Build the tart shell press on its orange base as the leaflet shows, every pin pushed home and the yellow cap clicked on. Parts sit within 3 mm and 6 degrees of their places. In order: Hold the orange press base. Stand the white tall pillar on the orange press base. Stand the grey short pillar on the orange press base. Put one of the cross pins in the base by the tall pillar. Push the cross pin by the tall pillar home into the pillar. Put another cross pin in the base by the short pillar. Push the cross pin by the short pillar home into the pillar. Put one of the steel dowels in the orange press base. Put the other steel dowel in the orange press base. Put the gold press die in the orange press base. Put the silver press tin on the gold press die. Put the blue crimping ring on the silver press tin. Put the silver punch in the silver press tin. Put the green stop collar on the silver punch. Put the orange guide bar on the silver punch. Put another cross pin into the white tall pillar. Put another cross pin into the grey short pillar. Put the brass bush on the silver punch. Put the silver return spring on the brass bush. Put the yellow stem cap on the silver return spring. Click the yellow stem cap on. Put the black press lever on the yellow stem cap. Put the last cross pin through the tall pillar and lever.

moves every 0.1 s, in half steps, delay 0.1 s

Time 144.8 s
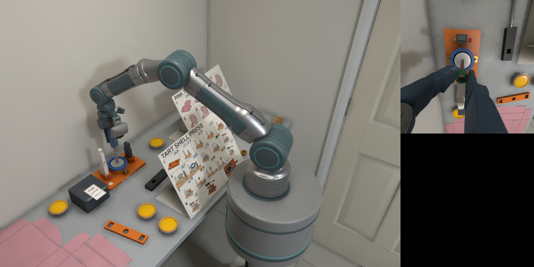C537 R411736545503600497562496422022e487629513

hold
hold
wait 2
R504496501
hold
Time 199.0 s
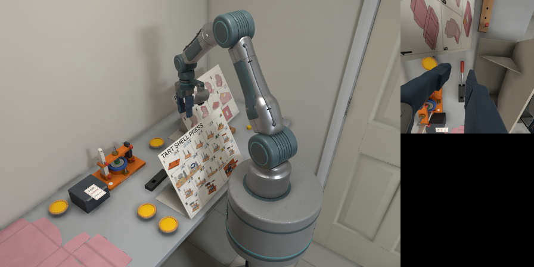C537 R494723583502600492567493427035e533600525

R610506550502534501500
R611506549504538501500
R613512546504544501500
R613522540504548497500
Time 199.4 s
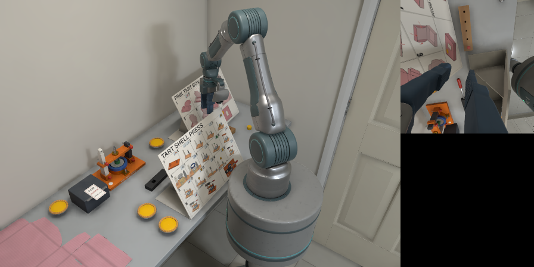C537 R521726595498600494541495409035e547599532

R612532533503548497500
R607546526503546497500
R607556518505544497500
R603562514505542497500
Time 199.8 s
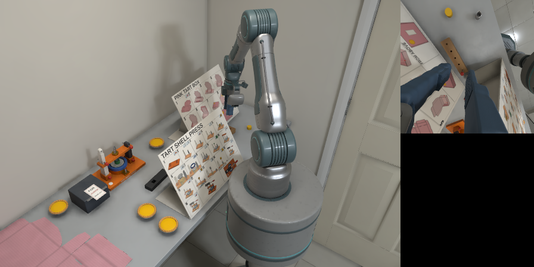C537 R541734601497600496512496401035e554602537

R602568510504540496500
R598572508504538494500
R595574505504534496500
R587574503504526497500
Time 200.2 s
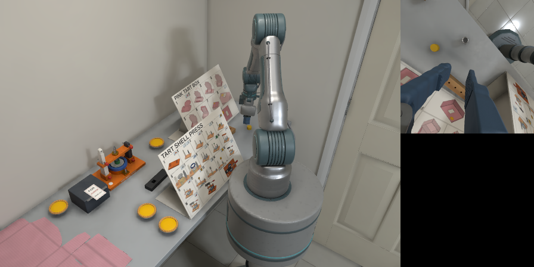C537 R563749604499600499482499402035e564608546

R578568500503518497500
R555550498
R533530499501502498500
R515512500
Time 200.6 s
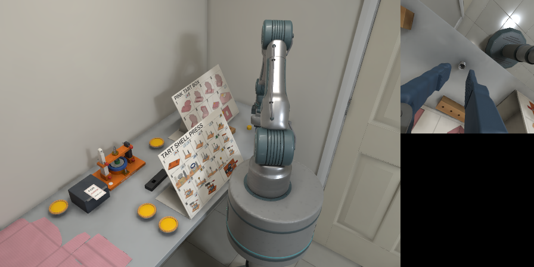C537 R578763604499600500472500404035e574617555

hold
hold
hold
R501498498
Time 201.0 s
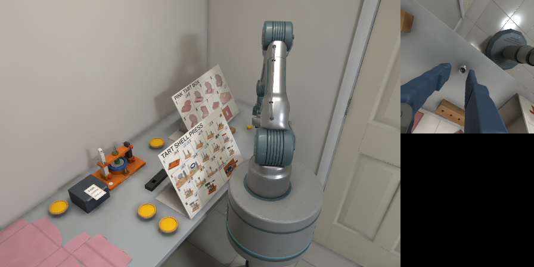C537 R579763605500600500472500404035e574618555

R501500498
R499510498
R498520499
R498530499
R500534500
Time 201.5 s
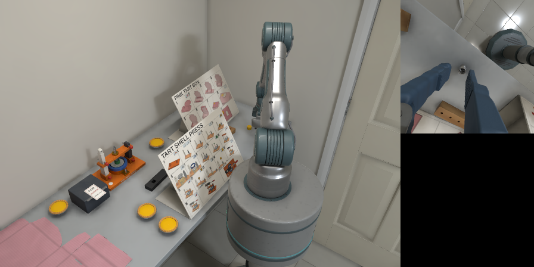C537 R578767605500600500472500404035e574621558

R502534499
R502530499
R502522499
R502514499500500500465
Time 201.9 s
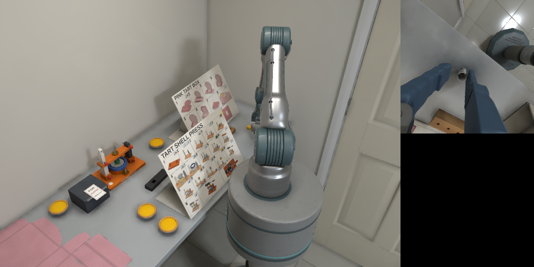C537 R578773605500600500472500404035e574625561

hold
hold
hold
hold
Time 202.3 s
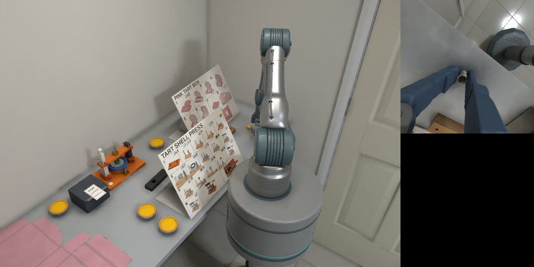C537 R578776605500600500472500404019e574627562

hold
R501496498
R501486498
R499472496500498500500
R489450497498488501500
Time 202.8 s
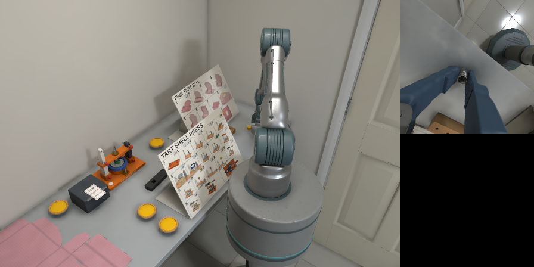C537 R578774605500600500472500404019e574625561

R476430495494478500500
R452414492491470498500
R430410488489464498500
R413414486490462497500
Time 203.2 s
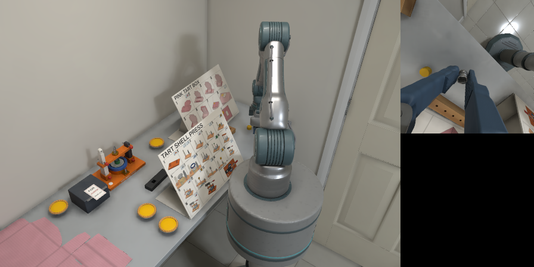C537 R573761605501600497486497401019e570617555

R407422485490464501500
R402428482490464502500
R399434479492464501500
R394440475494466503500
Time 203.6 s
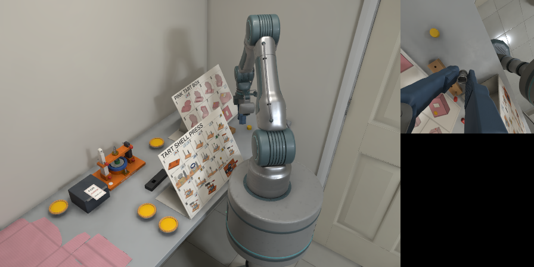C537 R553744602504599490514490401019e558608546

R394444472493468503500
R392448470493468504500
R391452467494468504500
R390458461496468505500
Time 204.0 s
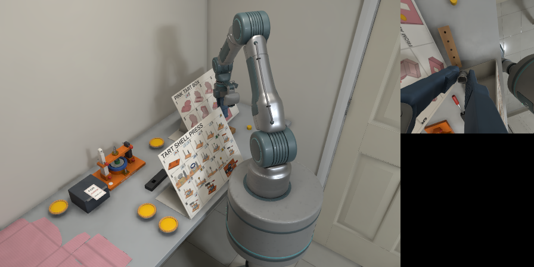C537 R526731595506599487541485410019e544603537

R391462458497470505500
R390468454496470507500
R390474449497472508500
R391482446501476508500
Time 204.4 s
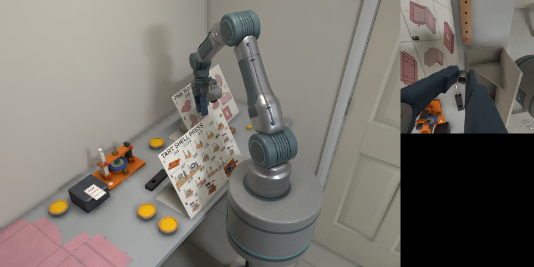C537 R502724586507599486561485422019e535602530

R392488443504478508500
R392494441505480507500
R391500443507482507500
R391506444507486507500
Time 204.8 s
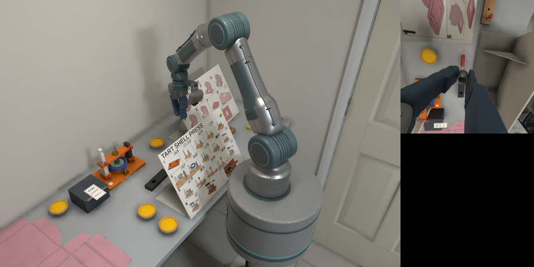C537 R482722576505599489572489432019e528601524

R391510444508490506500
R392514447508492506500
R391518449508494506500
R390520452509496505500
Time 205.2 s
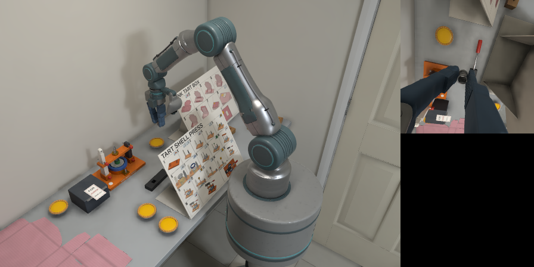C537 R458724564502600495579495438019e516604519

R388522453508496504500
R388524455
R390526457
R397526462
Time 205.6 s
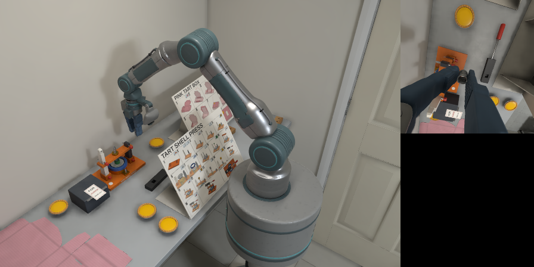C537 R433729554501600500581500441019e502613515

R407524465
R432518476
R459512485
R484504495
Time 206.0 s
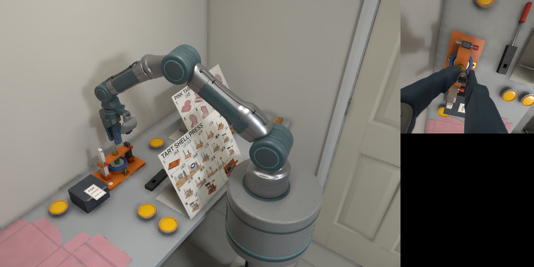C537 R413734547501600500580499441019e490625512

R498498497
hold
hold
R503504500
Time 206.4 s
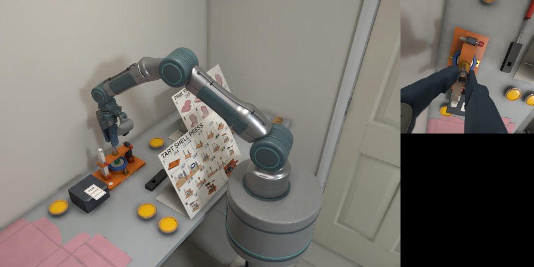C537 R411735546500600500580500440019e489627512

R503508500
R503510500
R503510500
R503512498501500502500
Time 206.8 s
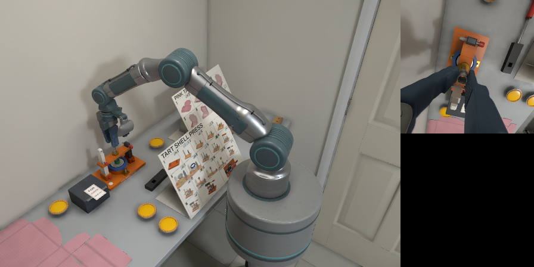C537 R411736546500600500580500440019e488628512

R503512498
R502510499
R502508499
R502504499
